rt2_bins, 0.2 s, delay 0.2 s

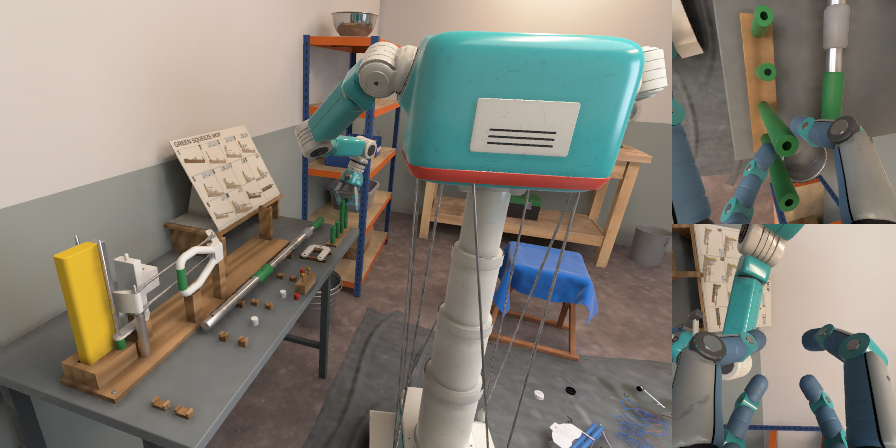R 307 126 449, 3 100 -3, 71 0 70, 42, tips 0 -28 123, 28 0 123, 0 28 123, -28 0 123. L 429 378 127, -14 29 -95, -49 81 32, 20, tips 0 16 123, 96 0 109, 0 -17 123, -92 0 112. Base. Camera -920 295 584, 93 7 -37, 9 -99 4

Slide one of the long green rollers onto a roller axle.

0 128 128 128 128 128 128 170 128 128 128 128 128 128 128 128 128 128 128 128 128 128 128 128 128 128 252 128 127 127 126 128 130 128 132 126 129 128 130 128 128 128
